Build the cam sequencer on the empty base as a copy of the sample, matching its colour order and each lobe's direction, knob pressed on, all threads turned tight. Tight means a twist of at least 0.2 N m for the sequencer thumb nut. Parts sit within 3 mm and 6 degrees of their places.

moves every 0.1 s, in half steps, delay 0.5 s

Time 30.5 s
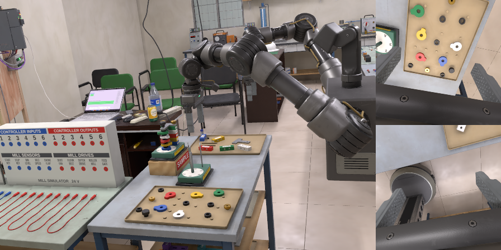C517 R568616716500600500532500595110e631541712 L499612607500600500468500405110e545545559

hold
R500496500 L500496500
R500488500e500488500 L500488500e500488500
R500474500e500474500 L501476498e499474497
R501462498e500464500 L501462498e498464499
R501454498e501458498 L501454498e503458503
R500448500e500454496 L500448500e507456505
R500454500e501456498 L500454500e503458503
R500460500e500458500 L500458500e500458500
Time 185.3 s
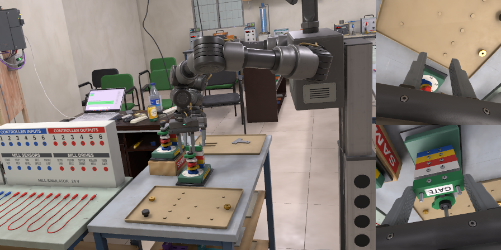C517 R494659686491595470595500469075e537559745 L488639617500600500400500501036e516543569

hold
hold
hold
R504488506501504498500
R511468520503512499500
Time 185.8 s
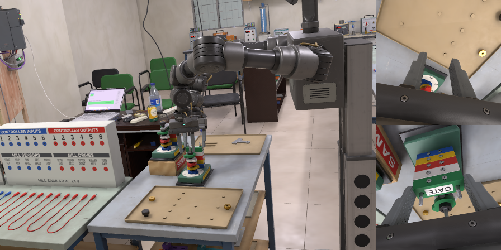C517 R494659686490595470595500469075e537559745 L488639617500600500400500501036e516543569

R524472545504524500500e515466541
R542498575505540498500
R551520590507548494500
R553528595507552494500
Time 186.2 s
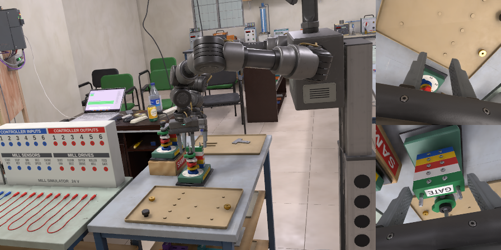C517 R494659687491595471595500468086e537558746 L488639617500600500400500501036e516543569

R551528594507552494500e531522570
R552528592507550494500e536530572
R555528594506550492500
R555526594506552492500
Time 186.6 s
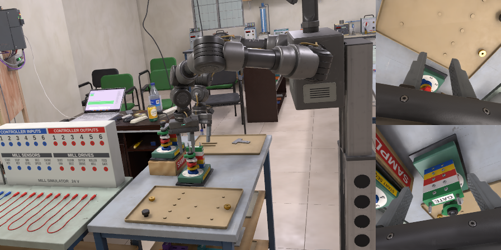C517 R502657701485596478583500444086e542555758 L488639616500600500400500501036e516542569

R553526593506552492503
R555528594504550491500
R555528594501552492500
R557528595501552492500e562530564
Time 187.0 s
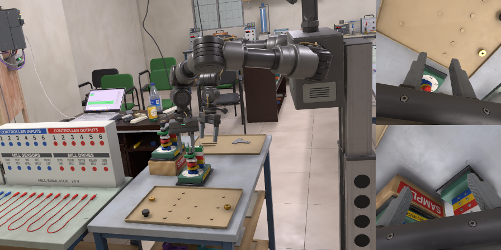C517 R514663721483598488555500417086e550560774 L488639616500600500400500501036e516543569

R558526593502552490500e564530563
R556526592502552490500e560520552
R556526592500552491500e564512549
R557524590500550491500
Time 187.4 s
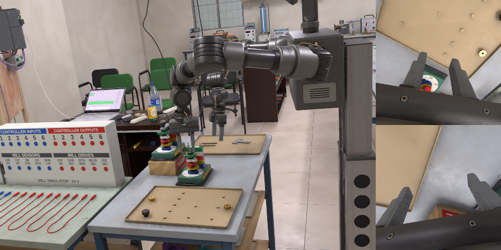C517 R526669741486599497519499402086e560564786 L488639617500600500400500501036e516543569

R556522587500548491500
R552520586499548493500
R542516568496540494500e563516532
R532512551498530495500e551514524
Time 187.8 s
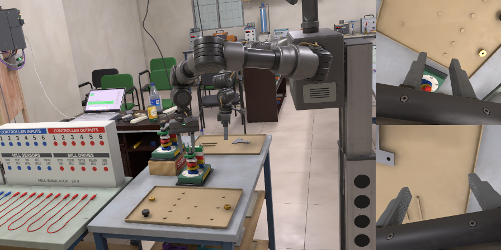C517 R538675761493600501480500402089e574569799 L488639617500600500400500501036e516542569

R518506529499518497500
R506502511
hold
hold
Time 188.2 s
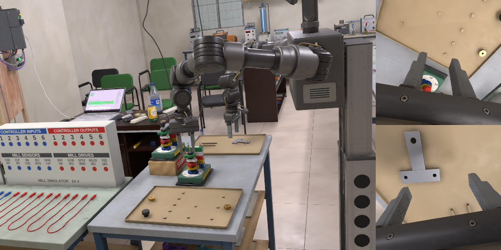C517 R550679779499600501448500415089e589572807 L488638617500600500400500501036e516542569

hold
R498518499
R499534497
R501540498
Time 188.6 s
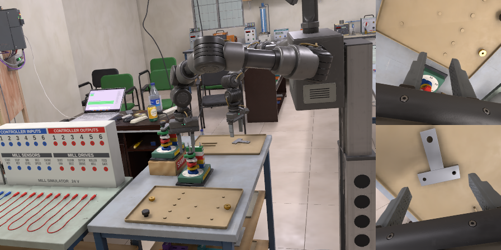C517 R552680783500600500441500419089e593573808 L488639617500600500400500501036e516543569

R500536500
R500530500
R500522500
R500512500
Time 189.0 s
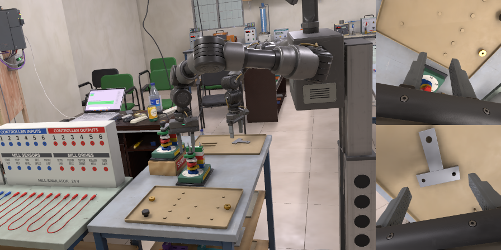C517 R552684782500600500441500419089e591575808 L488638617500600500400500501036e516543569

hold
hold
R500498500501500503469
hold
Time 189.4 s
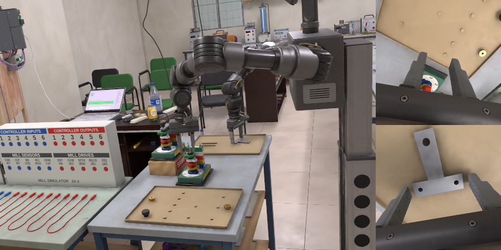C517 R552691782500600500441500419089e589579806 L488639617500600500400500501036e516543569

R500500500500500500500
hold
hold
hold
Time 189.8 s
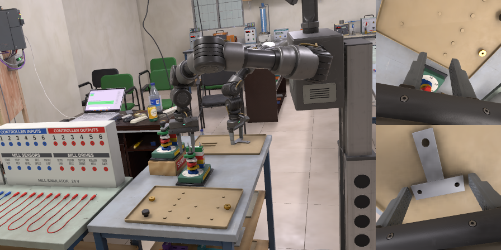C517 R552691782500600500441500419088e590579806 L488639617500600500400500501036e516543569

R496472489500502500500
R486446477500508500500
R471440451500518500500
R458448425501526498500
R450452413501530498500e426484459
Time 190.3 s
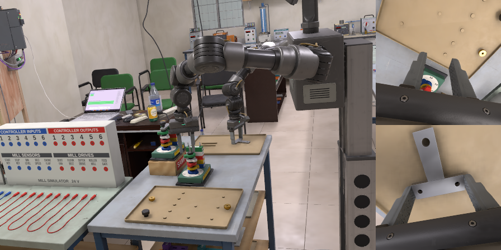C517 R552691782499600500441500419076e590579806 L488639617500600500400500501036e516543569

R449454410500530500500e426482455
R450454413500530500500e427480451
R451454411498532499500
R452456414498532499500
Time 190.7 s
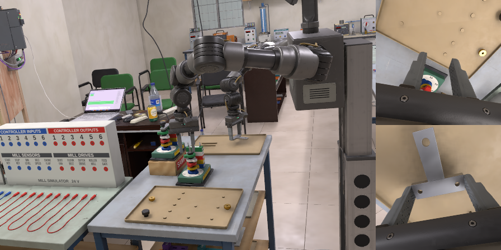C517 R548681775499600500434500425076e584575804 L488638617500600500400500501036e516543569

R450456413500530500500
R449454410500530500500
R450456413500530500500e437474429
R451456411500530500500e438456423
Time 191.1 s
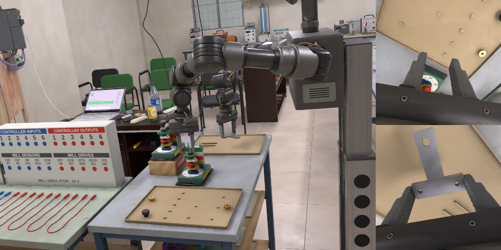C517 R536671756499600501419500442076e569571794 L488639617500600500400500501036e516542569

R452454414500530500500e444452417
R452454414500532500500e450452413
R451454411499532502500e458460416
R450456413499530502500e464462412
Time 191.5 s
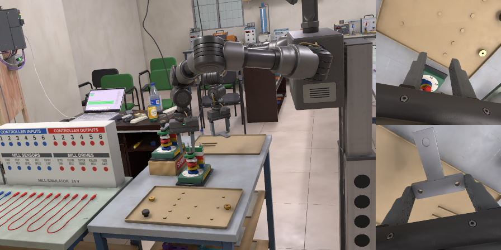C517 R525662737500600500407500462076e555567780 L488639617500600500400500501036e516542569

R450460413498530499500e468462408
R448470410500532500500e470480402
R448482408499532502500e474500399
R452500414499530502500e479514402
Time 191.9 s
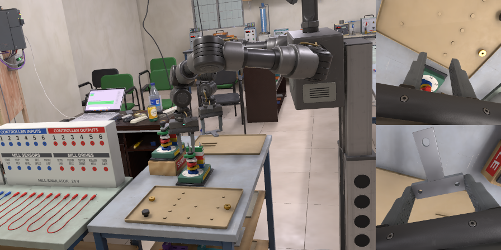C517 R514653719500600501401500485076e543557762 L488639617500600500400500501036e516542569

R455512422499528502500
R467520440500522500500
R475518457499514502500
R485514474499510502500
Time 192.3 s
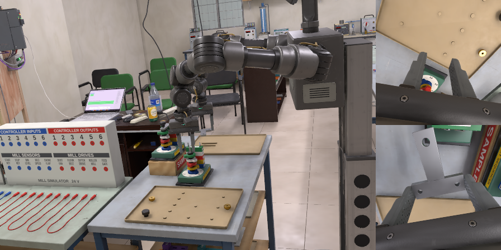C517 R503645700500600501400500509076e537553741 L488639617500600500400500501036e516542569

R493508486
hold
R498500499
hold
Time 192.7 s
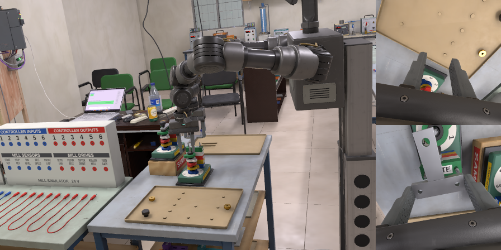C517 R494648684501600501404500527076e534558724 L488639616500600500400500501036e516543569

hold
R505498509500502500500
R505500518
R505500519
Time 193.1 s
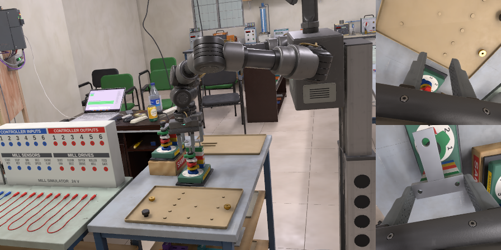C517 R493650681500600501405500530076e534559721 L488639617500600500400500501036e516543569

R504502515
R502500510
R503500503
R502502501
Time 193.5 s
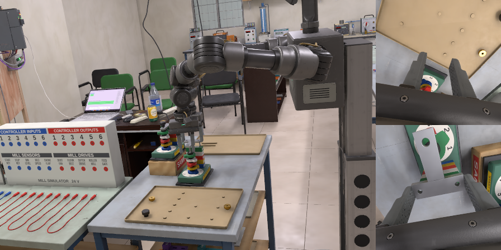C517 R493650682500600501405500531076e534559723 L488639616500600500400500501036e516543569

R502508501
R499510502
R500510500
R501516498
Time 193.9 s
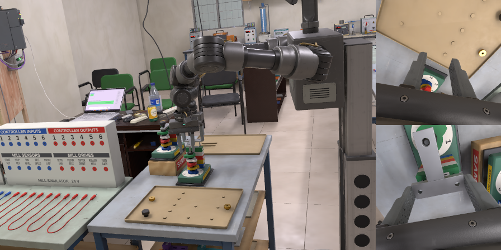C517 R494651685500600500405500531076e534560725 L488639617500600500400500501036e516543569

R503522499
R502520501
R499514502
hold
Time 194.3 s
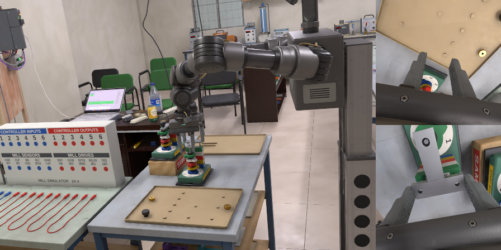C517 R494652686500600501405500531076e534561725 L488639616500600500400500501036e516543569

hold
hold
R499498502
R500482500
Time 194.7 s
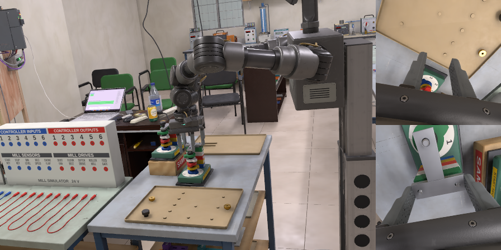C517 R494655685500600500405500531076e534563725 L488638616500600500400500501036e516543569

R499468497
R499464493
R496478483
R494492478
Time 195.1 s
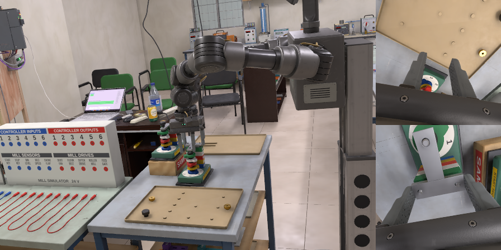C517 R494655685500600500405500531076e534563725 L488639616500600500400500501036e516543569

R494498484
hold
hold
hold
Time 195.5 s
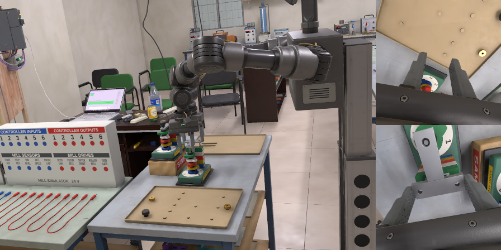C517 R493650684500600500405500531076e534560723 L488639617500600500400500501036e516543569

hold
hold
R504500506
R506502516
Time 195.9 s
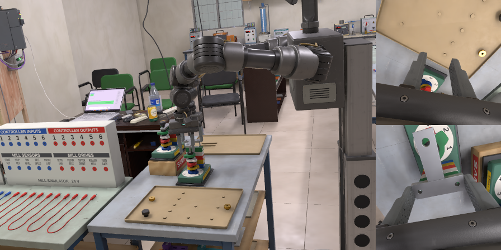C517 R492650681500600501405500531076e534560721 L488639616500600500400500501036e516543569

R505502518
R506502516
R505500509
R503500503
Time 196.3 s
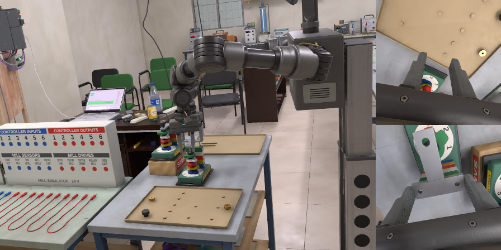C517 R492650682500600501405500531076e534560721 L488639617500600500400500501036e516543569

R500502500e500498500
R500508500e499496497
R502510501e502502496
R502510501
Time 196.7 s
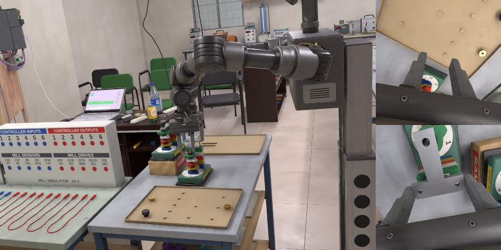C517 R494651685500600501405500531076e534560726 L488639617500600500400500501036e516543569

R502516501
R500518500
R500520500
R500514500
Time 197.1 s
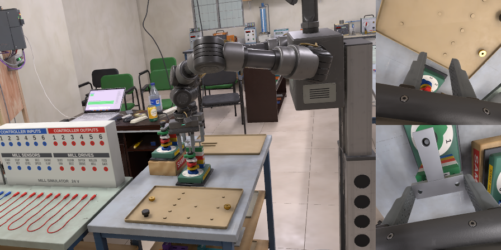C517 R494652685500600501405500531076e534560725 L488638616500600500400500501036e516543569

R500510500
R500502500
hold
hold
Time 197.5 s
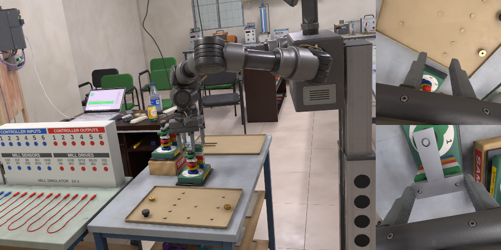C517 R494656685500600501405500531076e534563725 L488638617500600500400500501036e517543569

R503500499500498500510 L493508471500486500500
R502496501 L485518439500470500500
R503478508 L479526412500458500500
R506462520 L478528401500452500503
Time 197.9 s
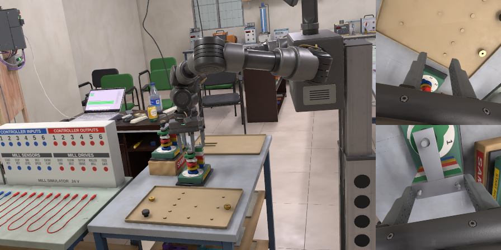C517 R494657685500600501405500531076e534564724 L488639617500600500400500501036e517543569

R518476549 L477530398500450500500e521522442
R527498579 L477530398499450502503
R529510593 L476528400499450502500
R527512593 L475528402500450500500
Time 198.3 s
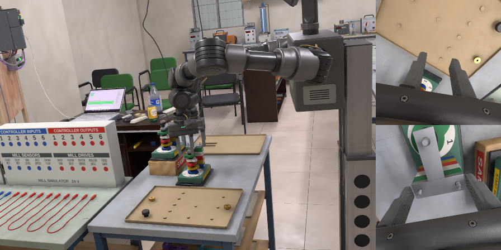C517 R494657686500600501405500530086e534563726 L486641608500600500401500487036e518547561

R529514589e522500584 L475530397500450500500
R529514584e526496581 L477532396497450501500
R526512581 L475530396497448501503
R524510571 L476528400499450502500e510540482
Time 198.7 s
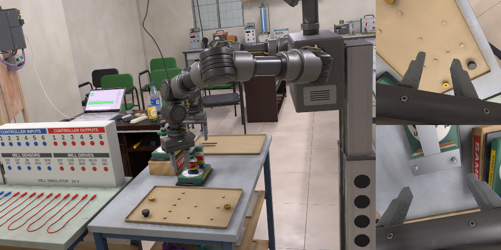C517 R498653698500600501405500530086e536560742 L480648586500600500413500451040e523552549

R517508555 L477526407499454502500
R511506535 L480526415500458500500
R506502516 L482520436500468500500
L489514456499478502500
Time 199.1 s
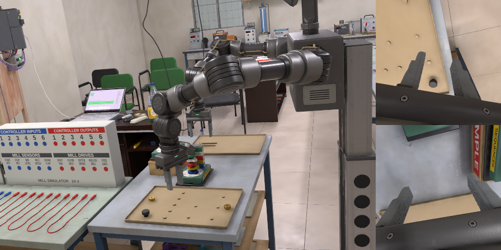C517 R504656717500600501405500530086e542560759 L475655564500600500437500422043e526559542

L495506481499490502500
hold
hold
L500498500
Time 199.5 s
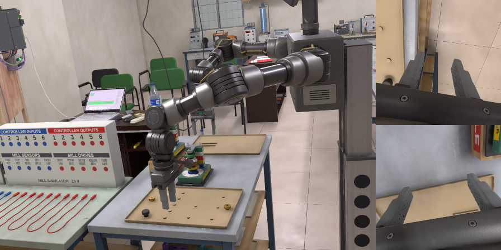C517 R508657727500600500405500530086e545561766 L470660544500600500466500406043e526566542

B500500498
B500500490
B500500474
R500500504 L498498506 B500500457
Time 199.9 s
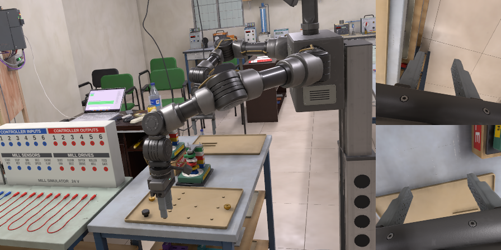C517 R508657727500600501405500530086e545561766 L469661541500600500473500404043e526567542

R501502507497502501500 L498498510 B500500443
B500500438
R503500503 L500498504 B500500437
B500500443
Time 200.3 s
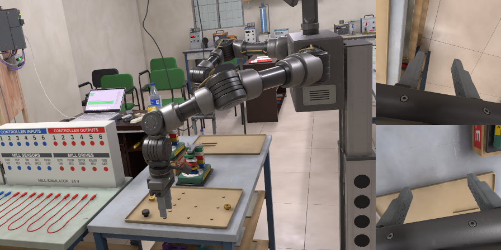C517 R509657728500600501405500531086e547561767 L467661542500600500472500404043e524567543

B500500456
L502500494 B500500473
R497500497 L501500494
L501502492
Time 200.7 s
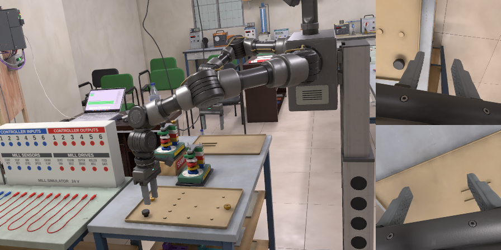C517 R524658751500600500413500549086e572561783 L450661575500600500455500411043e504567569

R498498495 L501502494
hold
hold
hold
